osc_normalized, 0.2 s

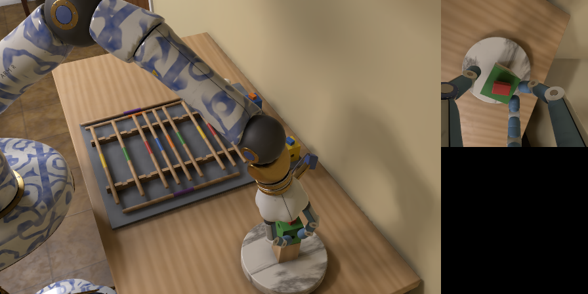R 589 -317 131, 28 -11 -96, -15 -99 7, 48, tips 0 -65 148, 14 7 146, -13 7 145. Base. Camera 272 -706 807, 29 67 -68, 92 -40 0

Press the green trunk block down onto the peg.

[0.000, 0.000, 0.000, 0.000, 0.000, 0.000, 0.29, 0.000, 0.019, -0.005, 0.013, 0.012, 0.002, -0.017, 0.010, 0.006, 0.000, 0.000, 0.000]
